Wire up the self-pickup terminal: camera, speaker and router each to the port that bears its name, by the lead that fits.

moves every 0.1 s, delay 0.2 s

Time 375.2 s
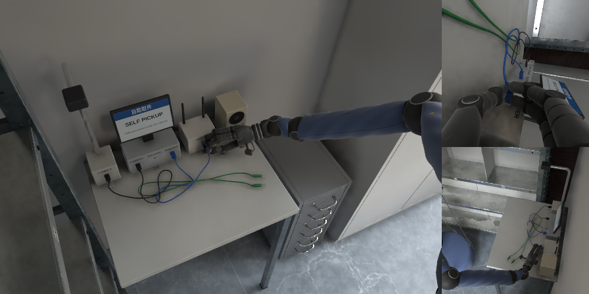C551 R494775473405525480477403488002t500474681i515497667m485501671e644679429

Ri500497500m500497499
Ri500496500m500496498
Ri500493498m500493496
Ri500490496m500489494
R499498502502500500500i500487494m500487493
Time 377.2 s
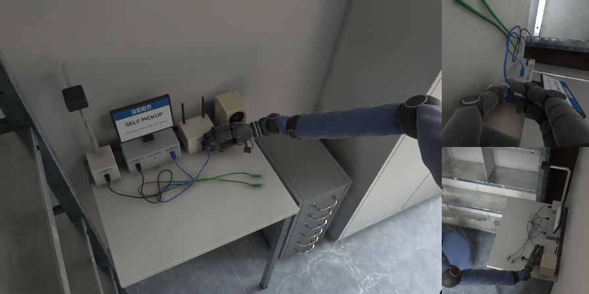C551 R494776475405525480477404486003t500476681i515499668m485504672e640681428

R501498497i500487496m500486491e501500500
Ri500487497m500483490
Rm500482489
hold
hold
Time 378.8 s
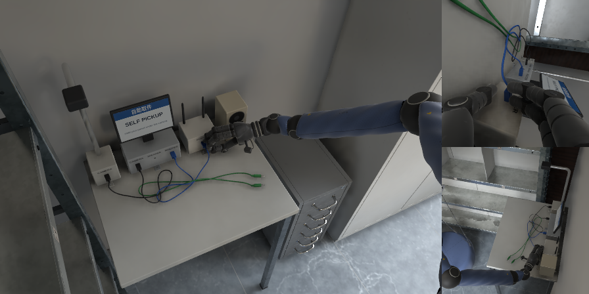C551 R494774475405525481478404485022t500451681i515494666m485498670e642679429

Rt500505499
R499499497t500494500i500501500m500501501
R510494498i500497497m500498502
R522488498t500488501i500495494m500495501
R528474497t500497500m500496500
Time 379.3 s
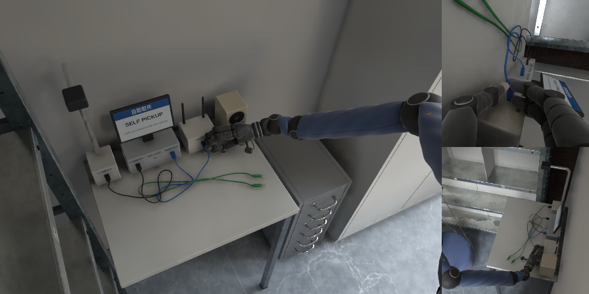C551 R495775475405525481478404485016t500463680i515499671m485503671e644679429

R525464491t500504498i500499498m500498499e532474500
R524467479501503498500t500509497i500501501e536469499
R523478468501508494500t500508497e542469495
R519489470500514490500t500506498e538473493
R513498477500518486500
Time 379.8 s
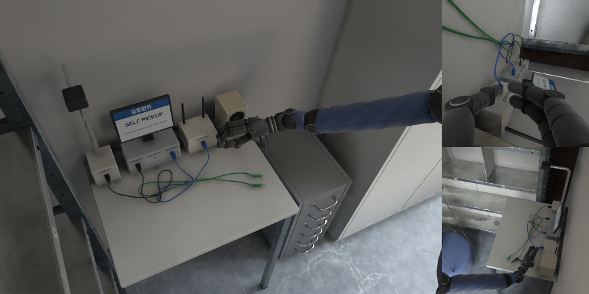C551 R509762469405528486474404485012t500463678i515496666m485499671e665663427

R509502481500520484500
R508505483499521483500
R507505485497522483500
R506503486496522483500e492486505
R506504485495522483500e483485509
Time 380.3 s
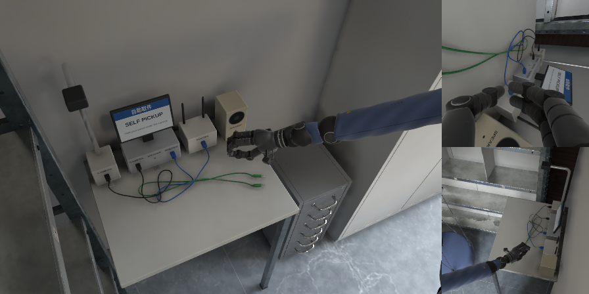C551 R516763459417552518447415501008t500467677i515496667m485499671e676653425

R506504485493522484500e474484512
R506505486492522484500
R505504487491522485500
R505504487490522486500
R505504488489522486500e443488514
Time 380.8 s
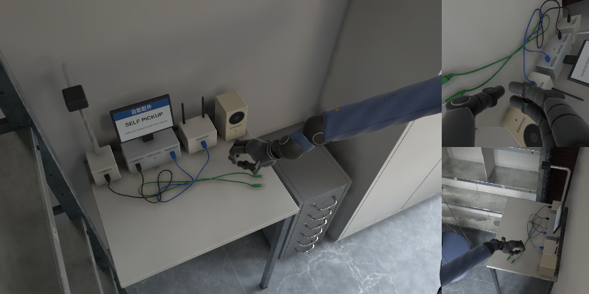C551 R521767452448576539432436536008t500468677i515496667m485499671e661646431

R505504488488522486500e442488514
R505503489488521488500e447492508
R503502493492514492500
R501500497
hold
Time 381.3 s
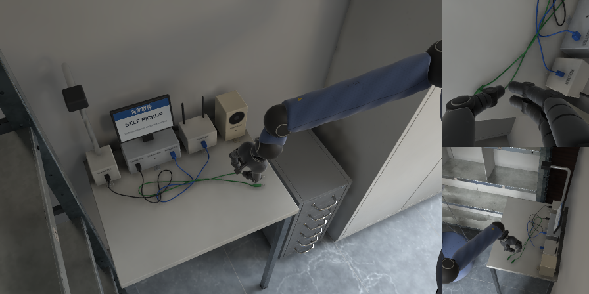C551 R526770446480591535441460570008t500468677i515496667m485499671e638641436

hold
hold
hold
Rt500497501i500504503m500505502
Rt500483505i500524512m500525510
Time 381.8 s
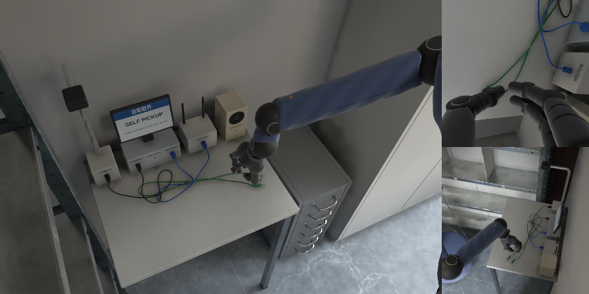C551 R526770446483592534442462572008t500468677i515496667m485499671e636641436

Rt500466505i500554517m500549513
Rt500453501i500581510m500568509
Rt500459496i500570500m500567499
Ri500545494m500546494
Rt500485496i500521494m500525493
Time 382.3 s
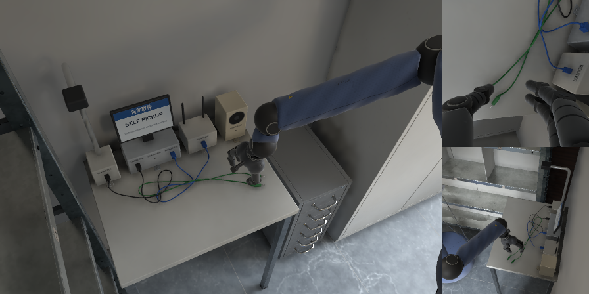C551 R526770446483592534442462573105t500429682i515558685m485554685e636641436

Rt500492498m500510497
hold
Ri500501500
Rt500507500i500494500m500494500
Rt500513500i500487500m500488500
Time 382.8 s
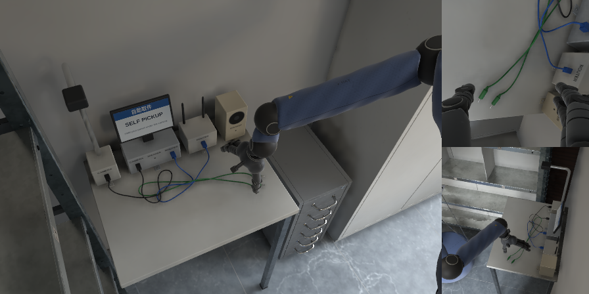C551 R526770446483592534442462573152t500407676i515590678m485591678e636641436

hold
Rt500510499i500489499m500490499
Rt500508500i500489500m500490500
Rt500507500i500488500m500489500
Rt500506500i500487500m500489500
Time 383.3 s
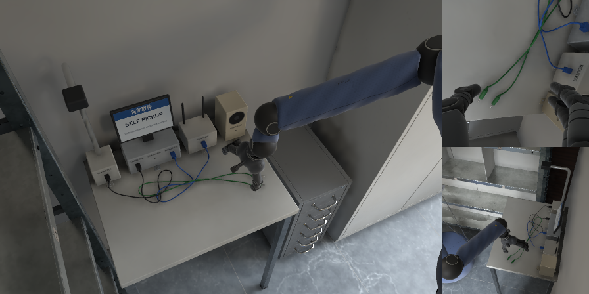C551 R526770446483592534442462573131t500422677i515575678m485576678e636641436

Rt500506500i500488500m500489500
Rt500507500i500488500m500489500
Rt500508500i500488500m500489500
Rt500509500i500488500m500489500
Rt500509500i500488495m500488500
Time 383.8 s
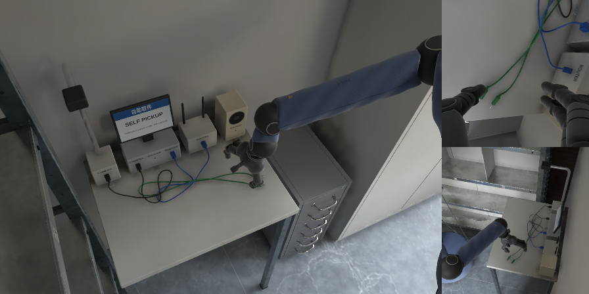C551 R526770446483592534442462573104t500432677i515557678m485560678e636641436

Rt500509500i500488490m500488495
Rt500509500i500487483m500488489
Rt500509500i500489487m500487483
Rt500510497i500490492m500489487
Rt500512490i500490497m500490492
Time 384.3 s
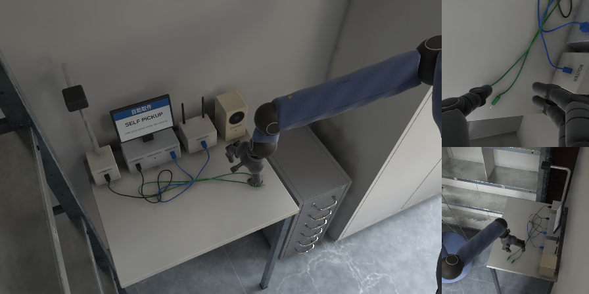C551 R526770446483592534442462573067t500447677i515535663m485538668e636641436

Rt500512486i500489499m500490497
Rt500512485i500494500m500494499
Rt500510490i500495500m500495500
Rt500508495m500495500
Rt500506499m500495500
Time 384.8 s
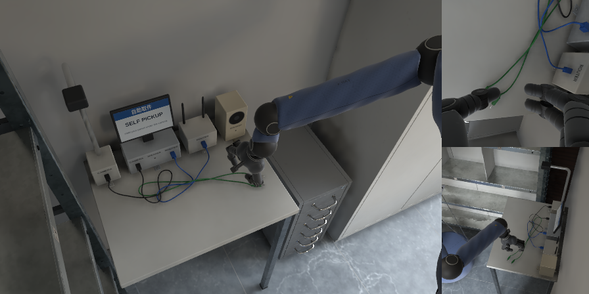C551 R526770446483592534442462573038t500464661i515523660m485526660e636641436

Rt500506500
Rt500507500
Rt500503499i500499499m500499499
Rt500501500i500499500m500499500
Rt500501500
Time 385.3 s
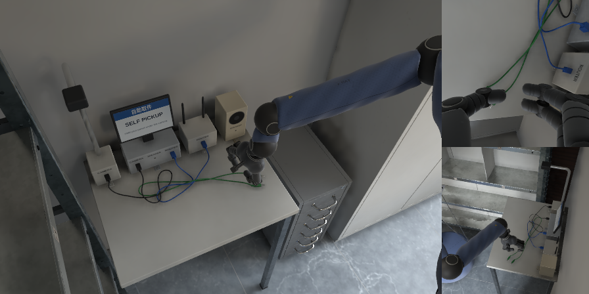C551 R526770446483592534442462573024t500474659i515521660m485521660e636641436

Rt500505499i500496499m500496499
R500499498499501499500t500501500i500501500m500501500
R501500496496506497500t500502500i500501500m500501500
R503501493493511495500t500500501
R504503491491515494500
R506504490489517494500
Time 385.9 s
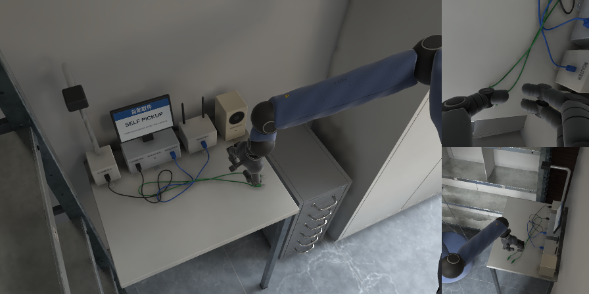C551 R527771445489595530448469579021t500477658i515521660m485521660e632641437

R507505489487519494500e484504501
R507505490486519495500
R506508491487517496500
R506512492490513497500
R504516495494508498500
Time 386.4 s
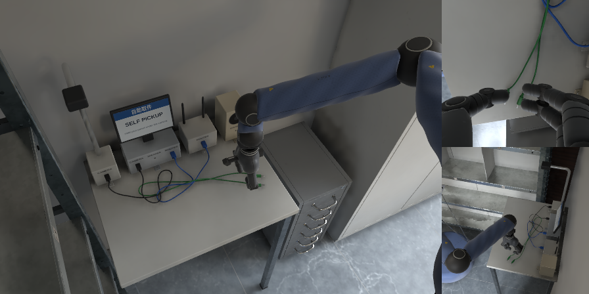C551 R531775440505600508476494597021t500477659i515521660m485521660e625644437

R501515497
R500508498499501500500
hold
hold
hold
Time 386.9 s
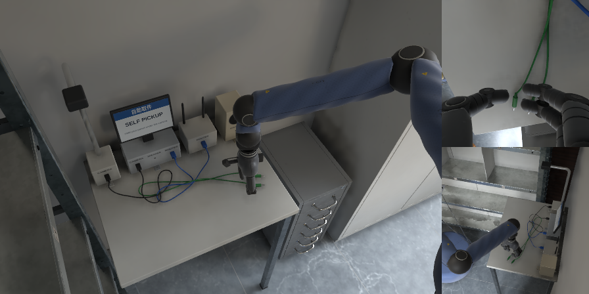C551 R532781438507600501483500599021t500477659i515521660m485521660e624649437

hold
hold
R500499498
R501498498
hold
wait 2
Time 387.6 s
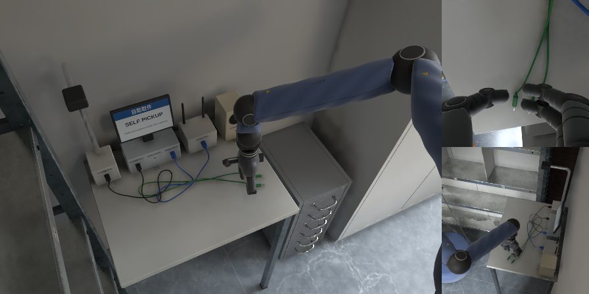C551 R532781438507600501483500599021t500477659i515521660m485521660e624649437

R505505500
R510511501500499500500e507506499
R512513501e507506499
R511513501e506507499
R507512500
R504509499
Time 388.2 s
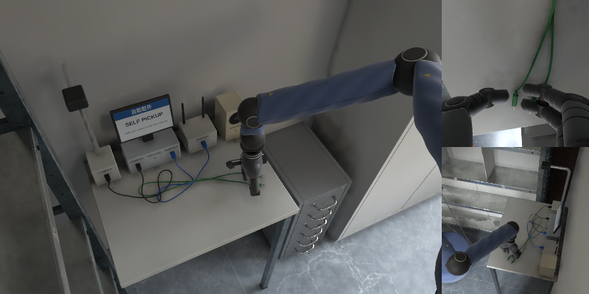C551 R536786439507600501482500598021t500477659i515521660m485521660e627651436

R501505499
hold
Rm500502502
hold
Rt500502500i500499500m500501502
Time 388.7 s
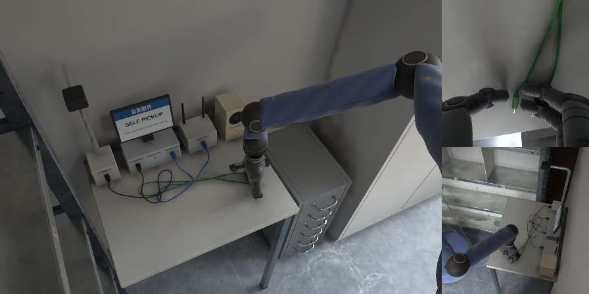C551 R538789439507600502482500598020t500477659i515521660m485519659e628652436

Rt500506500i500495501m500497502
hold
Ri500495500m500497501
R501501498499500500500t500503500i500494500m500496501
Rt500503500i500494500
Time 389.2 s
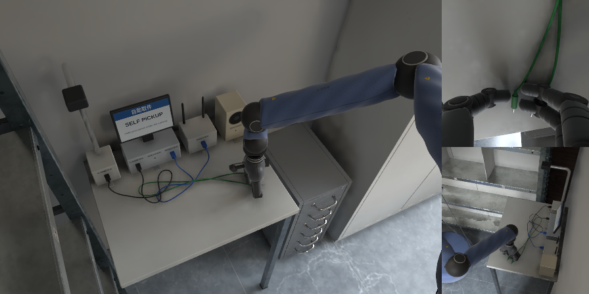C551 R538789440507600502482499598012t500483659i515517661m485517659e628652436

Rt500503500i500495500m500496501
Rt500504500i500494500m500496501
Rt500499499i500494499m500501500
Ri500494499
Ri500493499
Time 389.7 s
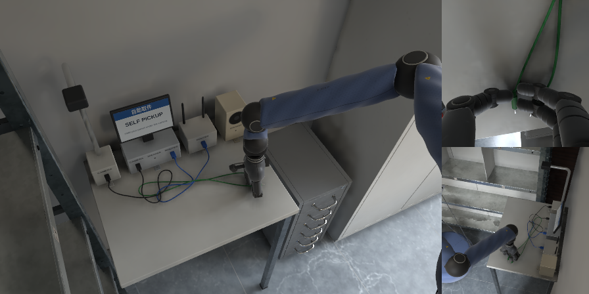C551 R538789439507600502482499598005t500485660i515511661m485513660e628652436

Rt500503499i500498499m500500501
Rt500511495i500494496m500494498
Rt500518489i500489491m500488494
Rt500521486i500485489m500484492
Ri500485490
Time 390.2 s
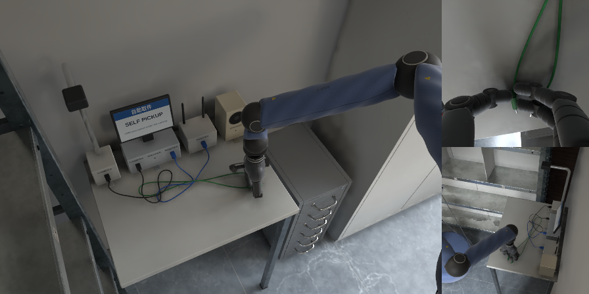C551 R538789439507600502482499598003t500485659i515506660m485513659e628652436

hold
Rt500519487
Ri500485490m500484492
hold
R501500498
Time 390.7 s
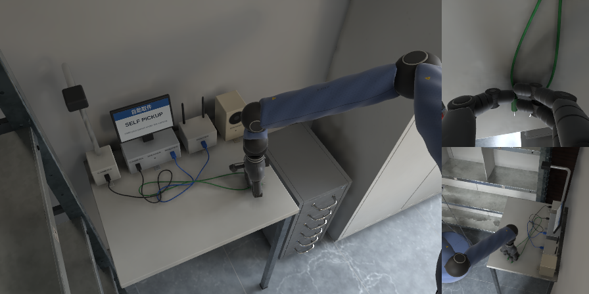C551 R538789440507600502482499598000t500487658i515506660m485512659e628652436

R500497498
R500492498
R500487498t500517488i500485491m500486493
R500483498t500514491i500488494m500488495
R499481498t500511493i500491495m500491496
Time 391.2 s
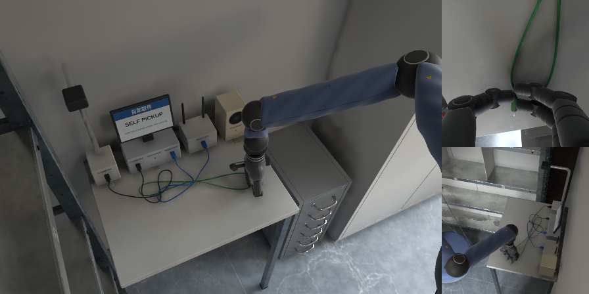C551 R538786439507600501482500598000t500487659i515506660m485512659e629651436

R499483498t500510495i500492496m500492497
R499487499t500510494e499491501
R500492499e498494501
Re499500500
hold
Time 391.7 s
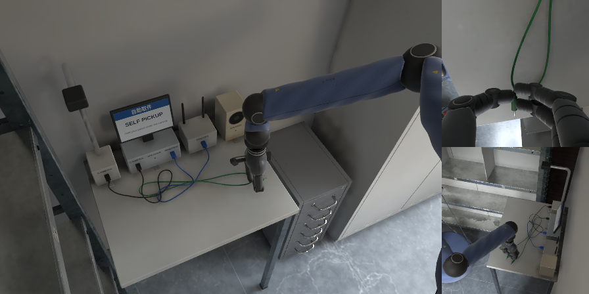C551 R538779439507600501482500598000t500487659i515506661m485512660e630646437

hold
hold
hold
R490490498500493500500
R480482498500486501500
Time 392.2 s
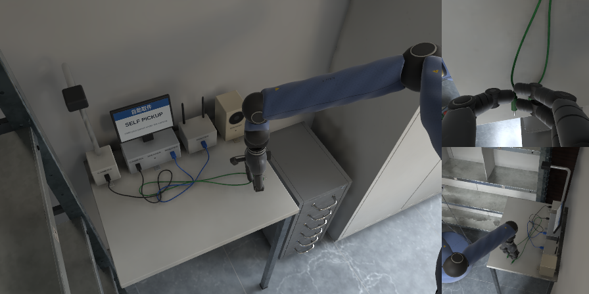C551 R538779439507600501482500598000t500487659i515506661m485512660e630647437

R471479497500482501500
R465479495500478501500
R462482495500476501500t500512492i500490494m500490495e467487501
R460486494499475501500t500514491i500488493m500489494
R459488494499474501500t500516489i500487492m500487493
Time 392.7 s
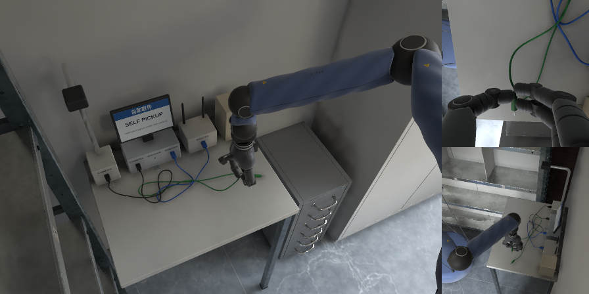C551 R522770438504600503448500586000t500487659i515506661m485512660e617640437

R459490494500474501500t500518488i500485491m500486492
R459494494500474501500t500520486i500484489m500484491e462493496
R458496493500474501500i500483489
R458496493500474501500t500521485m500483490
R459498493500475500500
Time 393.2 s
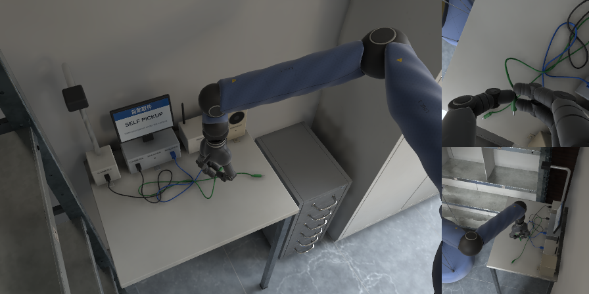C551 R499766435502600503413500550000t500487659i515506661m485512660e597635435

R458497494500475501500
R458499495499474501500e460496489
R460503498499474500500
R458507501499474500500
R458513504499474500500
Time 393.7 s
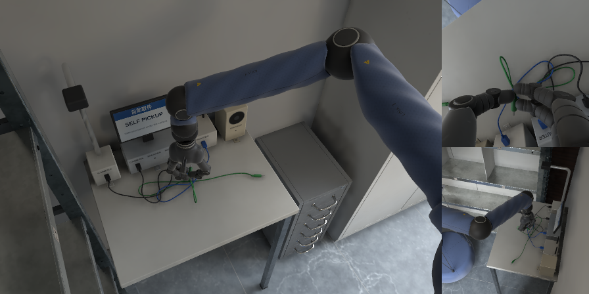C551 R476767433501600501400501502000t500487659i515506661m485511660e574633429

R460516508499476500500
R466517513499481501500e459514480
R474515518500488501500e466514481
R483510519501494501500
R490507516
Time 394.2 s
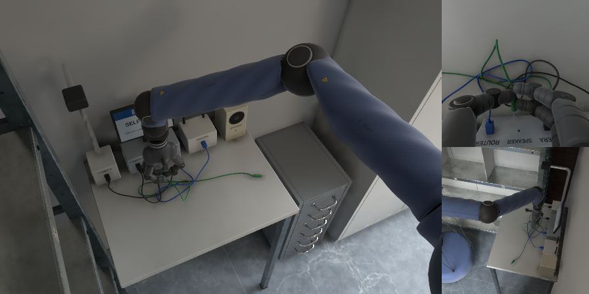C551 R456776440501600498407500464000t500488659i515506661m485511660e551639419

R497504508
R499500502t500519486m500484491
Rt500516489i500486491m500487493
Rt500513492i500489493m500490495
Rt500510493i500490494m500492496
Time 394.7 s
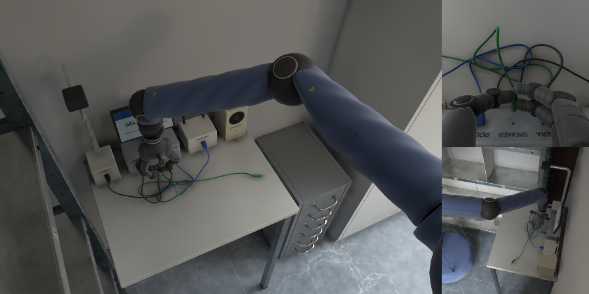C551 R453778445500600498407500462000t500487659i515506661m485511660e547642417

hold
Rt500511493
hold
hold
hold
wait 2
